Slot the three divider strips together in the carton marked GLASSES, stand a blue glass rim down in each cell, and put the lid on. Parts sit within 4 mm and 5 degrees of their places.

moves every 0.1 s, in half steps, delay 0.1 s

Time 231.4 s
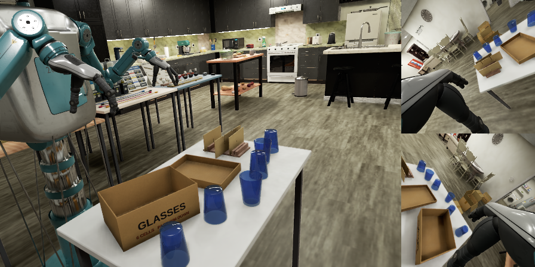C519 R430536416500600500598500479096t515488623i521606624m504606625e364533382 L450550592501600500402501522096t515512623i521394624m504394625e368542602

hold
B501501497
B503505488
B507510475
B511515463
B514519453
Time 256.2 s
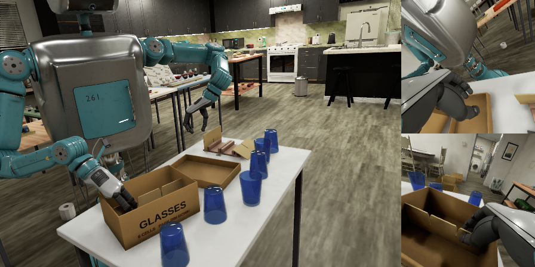C519 R442606412535590527561500421006t515536625i521558625m504557625e340578436 L491588516499600500600501496031t516476624i521430626m504431625e512518577

L529512579501560499500
L530512583501558499500
L533516592500552500500
L536518595500542500500
L528518575500528500500
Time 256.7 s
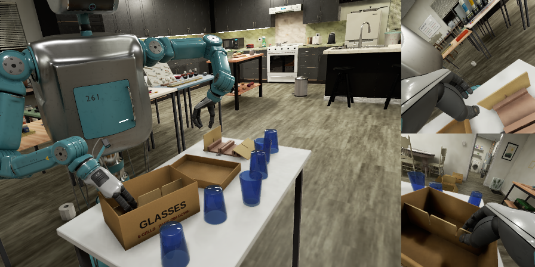C519 R442606412535590527561500421006t515536625i521558625m504557625e340578436 L499591539500600500586500450031t516476624i521430626m504431625e510508582

L518516546501514499500
L508510520501506499500
hold
hold
hold
hold
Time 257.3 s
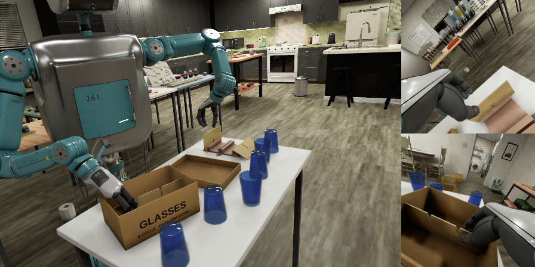C519 R442606412535590527561500421006t515536625i521558625m504557625e340578436 L501594545500600500583500444031t516476624i521430626m504431625e509505583

L499514499t500497500i500505499m500503500
L496530498499498501500t500495500i500507499m500505500
L496536498i500506500m500505500
L499534499500500500500t499496500i500504500m500505500
L500532500t499496500i500504500m500505500
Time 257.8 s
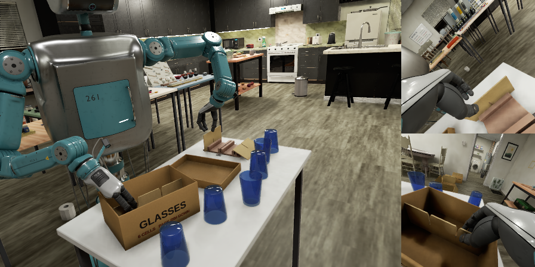C519 R442606412535590527561500421006t515536625i521558625m504557625e340578436 L501599545500600500583500445021t516472624i521437625m504436625e510508582

L500530500i500505500m500505500
L500520500t500496500i500505500m500505500
Lt500496500i500505500m500505500
Lt500496500i500505500m500505500
L500500500t500496500i500505500m500506500
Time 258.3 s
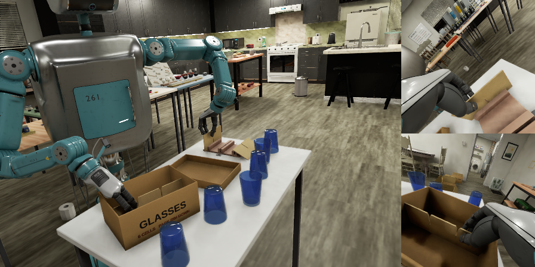C519 R442606412535590527561500421006t515536625i521558625m504557625e340578436 L501605545500600500583500444007t515466624i521444626m504444626e510513581

Lt500496500i500505500m500506500
Lt500496500i500504500
Lt500499500i500501500m500501500
L500496500t501487495i499508496m501504497
L500480500t503475489i498516492m501508495
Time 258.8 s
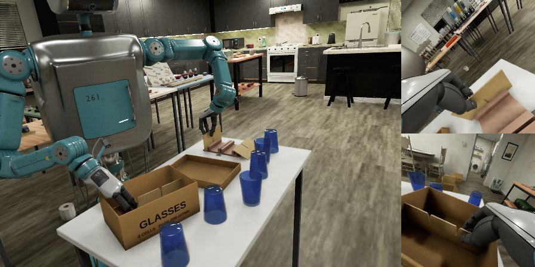C519 R442606412535590527561500421006t515536625i521558625m504557625e340578436 L501604545500600500583500444000t515464625i522448626m504448626e510513581

L500462500t504467483i498521488m501512493
L499452499t504469484
L497450494i498521489m501512493
L494458479501498501500
L488464454500492500500
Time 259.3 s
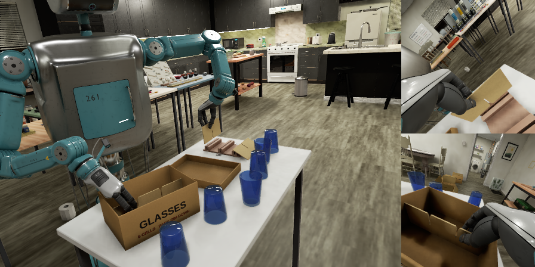C519 R442606412535590527561500421006t515536625i521558625m504557625e340578436 L500594544500600500583500445000t515460623i521449625m503449625e509506583

L479462427500476500500
L473454405500462500500
L468454394500454500500
L468456388499450501500
L465458385499448501500
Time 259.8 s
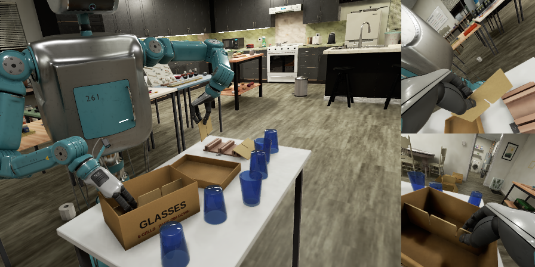C519 R442606412535590527561500421006t515536625i521558625m504557625e340578436 L493581518500600500597500475000t515460623i522449625m504449625e513519576

L465462382500448500500e518558440
L465466382500450500500e517554433
L467470381500450500500e515550424
L464474381499448501500
L464478378499448501500
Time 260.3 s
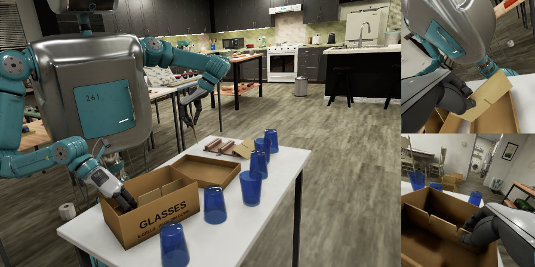C519 R442606412535590527561500421006t515536625i521558625m504557625e340578436 L485573490500600500599500516000t515460623i522449625m504449625e516531562

L464484378500448500500
L464488378500448500500
L464490378499448499500
L464494378499448499500
L464498378497448500500
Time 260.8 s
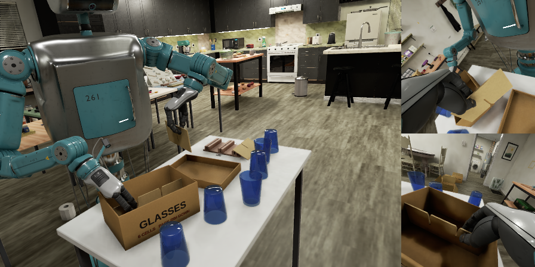C519 R442606412535590527561500421006t515536625i521558625m504557625e340578436 L474569455499600501578500563000t515460623i522449625m504449625e515541532

L466502380497452500500
L468506385499462499500
L472510398499476499500
L481514426499488499500
L488516454
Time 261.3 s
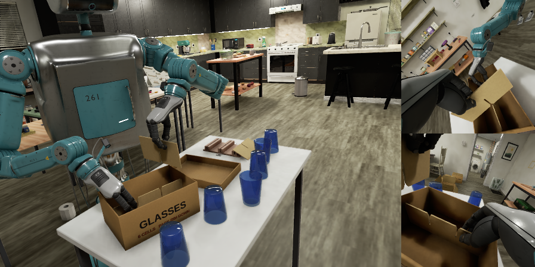C519 R442606412535590527561500421006t515536625i521558625m504557625e340578436 L466570427499600500557500582000t515460623i522449625m504449625e507543508

L495512480
L500506494
hold
hold
hold
L501516501494500503500
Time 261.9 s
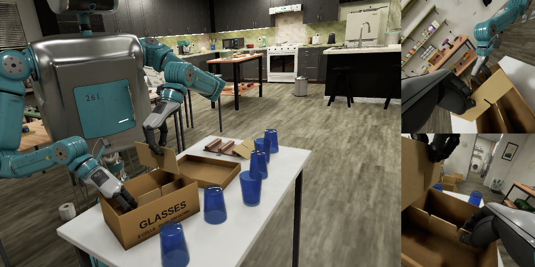C519 R442606412535590527561500421006t515536625i521558625m504557625e340578436 L465571424499600500557500582000t515460623i522449625m504449625e506544506

L503530503490502507500
L504538504488502508500
L503536503490502507500
L501528501
L500518500497500503500
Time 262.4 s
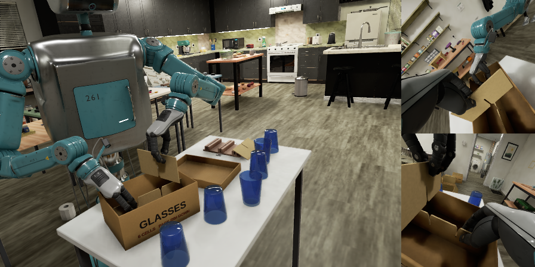C519 R442606412535590527561500421006t515536625i521558625m504557625e340578436 L466578425495600492558509581000t515460623i522449625m504449625e506549512

L500516500499502501500
L500518500500506500500
L499516499500514500500
L496512496500522500500
L496508496500526500500
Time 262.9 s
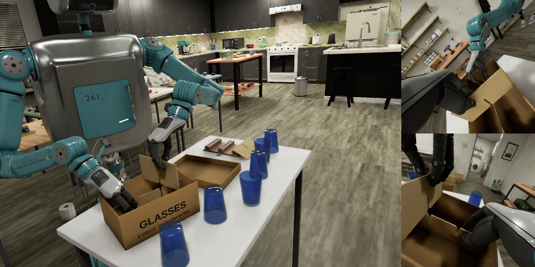C519 R442606412535590527561500421006t515536625i521558625m504557625e340578436 L465583425493599491562511578000t515460623i522449625m504449625e505551513

L496508496500528500500
L497508497500528500500
L496510498500524500500
L497516497500514500500
L499522499
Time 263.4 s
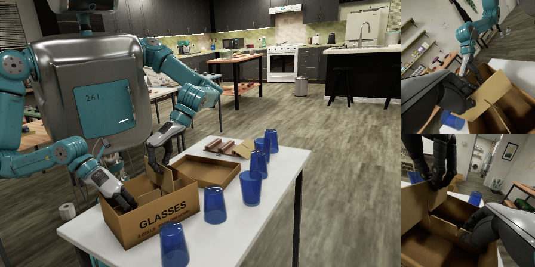C519 R442606412535590527561500421006t515536625i521558625m504557625e340578436 L464585424492599493578511561000t515460623i522449625m504449625e503550508

L500528500
L500534500501500499500
L500540500
L499546501
L500550503
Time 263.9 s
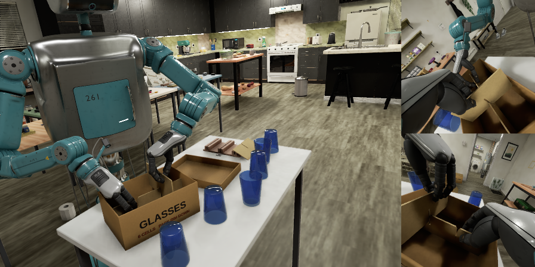C519 R442606412535590527561500421006t515536625i521558625m504557625e340578436 L464593423492599494580510559000t515460623i522449625m504449625e501553508

L499550501
L500542500
L500534500
L500528500
L500522500
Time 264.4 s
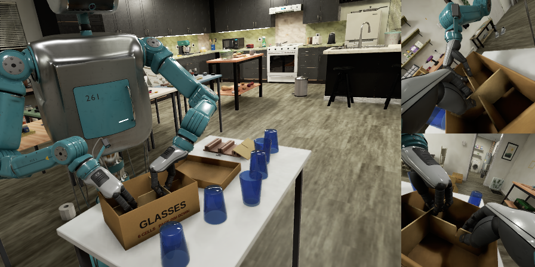C519 R442606412535590527561500421006t515536625i521558625m504557625e340578436 L464605424492599494580510559000t515460623i522449625m504449625e497557508

L500514500
L501512501500500500500
hold
hold
hold
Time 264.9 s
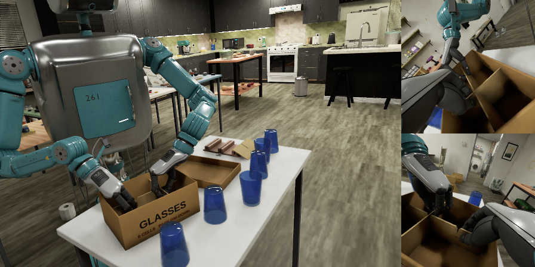C519 R442606412535590527561500421006t515536625i521558625m504557625e340578436 L464606423492599493580511559000t515460623i522449625m504449625e497557509

Rt500495499i500505500m500505500 L501510501t502484494i498511495m501507497
R501498499t500489499i500510500m500511500 L501508501t501500500i500501500m500501500
Rt500489500i500511500m500511501 Lt500501500i500499500m500499500
R501496499 Lt500501500i501498500m500498500e506496500
R500476500m500503500 L501504501t500501499i500498499m500498499
R499452499 Lt500502500i500497500m500497500
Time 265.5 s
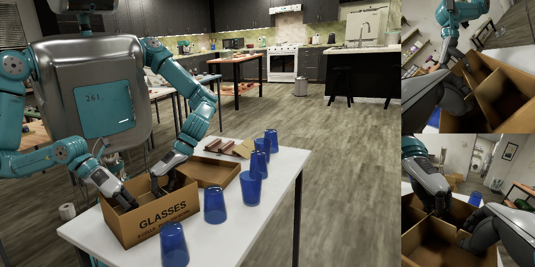C519 R442603412535590527561500421029t515525625i521569625m504569626e341578435 L464607424492599494580510559002t515463624i521447625m504446625e498557509

R500438497504498496500 Lt500509500i500489500m500489500
R500436497509492492500 L501494499t500514500i500485500m500486500
R505430493519482482500 L501476499t500511501m500487500
R506426489528474471500 L500456500t500505500i500493500m500493500
R505426485533470465500 L500442500
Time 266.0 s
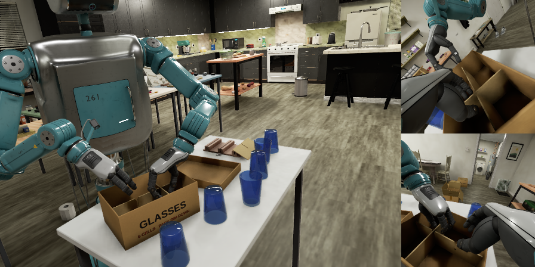C519 R443585411542581542570501428030t515525625i521569625m504569625e340573427 L464602424492599494580510559029t515476624i521431625m504431625e499555509

R505428485534470463500 L501442501
R508428485534470460500 L509454513497502503500t500501500
R511428485534472458500 L520468531494502508500
R512430486530478453500 L536474560488502516500
R513432488526484449500 L550476584481504523500
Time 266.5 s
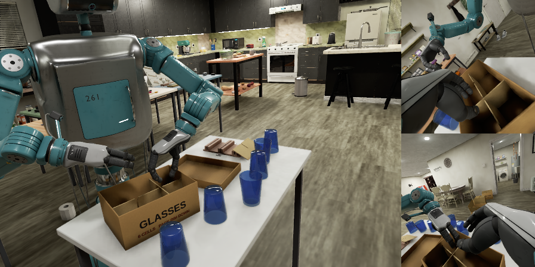C519 R445567409550550571584493446030t515525625i521569625m504569625e341570422 L467591428488599490580516558030t515476624i521431625m504431625e503553512

R515432486522492444500 L562482603473502530500
R518438484521498443500 L567486612470496533500
R521454481519500450500 L569492616473484530500
R524470478515500457500 L566498616478472523500
R521498481510500472500 L559502609485464516500e485458649
